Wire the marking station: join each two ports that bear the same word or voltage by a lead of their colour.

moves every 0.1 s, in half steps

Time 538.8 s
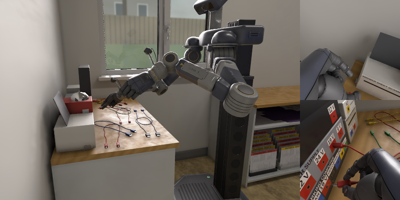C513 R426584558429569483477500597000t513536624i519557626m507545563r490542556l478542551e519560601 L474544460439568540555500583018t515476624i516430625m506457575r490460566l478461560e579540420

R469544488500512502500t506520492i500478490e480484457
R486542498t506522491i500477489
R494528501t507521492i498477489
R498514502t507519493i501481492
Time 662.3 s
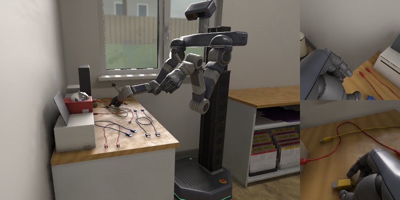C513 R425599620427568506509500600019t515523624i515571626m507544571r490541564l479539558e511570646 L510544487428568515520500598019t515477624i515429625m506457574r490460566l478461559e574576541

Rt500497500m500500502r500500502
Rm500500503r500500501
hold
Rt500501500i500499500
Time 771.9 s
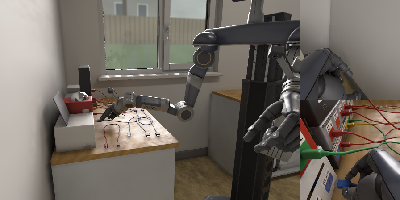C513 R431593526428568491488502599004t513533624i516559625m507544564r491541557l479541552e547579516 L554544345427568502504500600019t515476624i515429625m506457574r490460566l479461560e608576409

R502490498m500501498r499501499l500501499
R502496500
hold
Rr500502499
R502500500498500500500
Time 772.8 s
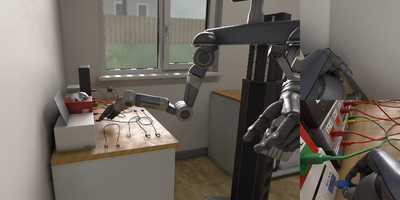C513 R430593526427567486488508599004t513533624i516559625m507545562r490543555l478542551e546579516 L554544346427568502504500600019t515476624i515429625m506457574r490460566l479461560e608576409

R494498499
R496498499t506531487i506468484
R498498500
hold
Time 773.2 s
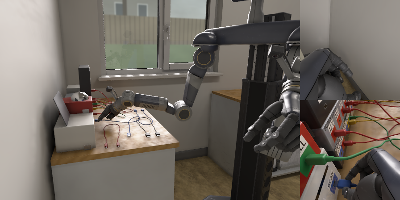C513 R429593526427567486488508599004t513533624i516559625m507545562r490543555l478542551e545578516 L554544345427568502504500600019t515476624i515429625m506457574r490460566l479461560e608576409

hold
hold
R502498500
hold
R500498500
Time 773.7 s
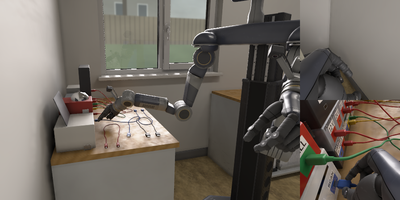C513 R429592526427567486488508599004t513533624i516559625m507545562r490543555l478542551e545578516 L554544345427568502504500600019t515476624i515429625m506457574r490460566l479461560e608576409

hold
hold
hold
hold
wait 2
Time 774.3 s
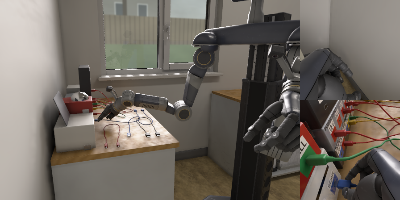C513 R429592526427567486488508599004t512532624i516559625m507545562r490543555l478542551e545578516 L554544345427568502504500600019t515476624i515429625m506457574r490460566l479461560e608576409

hold
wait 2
R500498500
hold
hold
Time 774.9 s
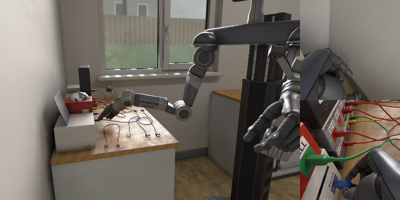C513 R429592526427567486488508599005t512532624i516558625m507545562r490543555l478542551e545578516 L554544345427568502504500600019t515476624i515429625m506457574r490460566l479461560e608576409

hold
hold
hold
hold
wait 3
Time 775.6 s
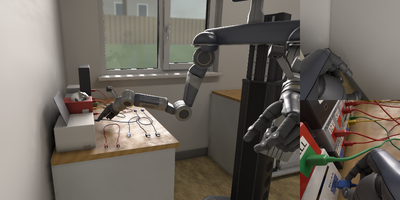C513 R429592526427567486488508599005t513532624i516558625m507545562r490543555l478542551e545578516 L554544345427568502504500600019t515476624i515429625m506457574r490460566l479461560e608576409

hold
hold
hold
hold
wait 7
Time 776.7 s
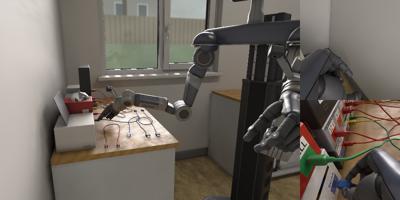C513 R429592526427567486488508599005t513532624i516558625m507545562r490543555l478542551e545578516 L554544346427568502504500600019t515476624i515429625m506457574r490460566l479461560e608576409

hold
hold
hold
hold
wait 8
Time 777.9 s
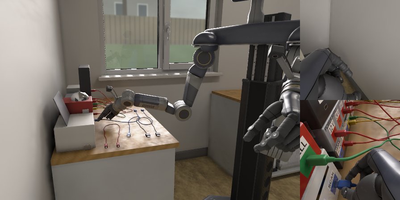C513 R429592526427567486488508599005t514532624i516559625m507545562r490543555l478542551e545578516 L554544346427568502504500600019t515476624i515429625m506457574r490460566l479461560e608576409

hold
hold
hold
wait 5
R504500499506500503500
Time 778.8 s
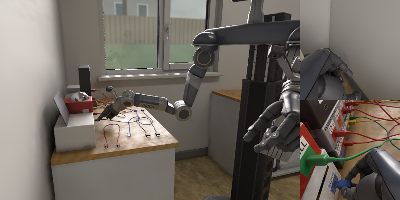C513 R429592526427567486488507599005t514532624i516558625m507545562r490543555l478542551e545578516 L554544346427568502504500600019t515476624i515429625m506457574r490460566l479461560e608576409

R506500499510500503500
R504498501508500503500
hold
R500498502
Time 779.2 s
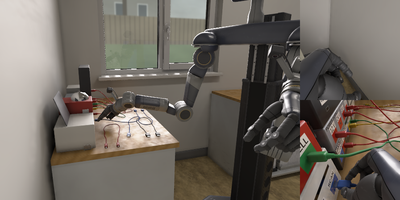C513 R429592526426566489488503599005t514532624i516558625m507545562r490543555l478542551e546579516 L554544345427568502504500600019t515476624i515429625m506457574r490460566l479461560e608576409

hold
R498498500
R496498497
hold
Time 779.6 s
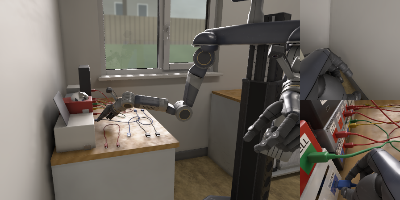C513 R429592526426566489488503599005t514532624i516558625m507545562r490543555l478542551e545578516 L554544346427568502504500600019t515476624i515429625m506457574r490460566l479461560e608576409

hold
hold
hold
hold
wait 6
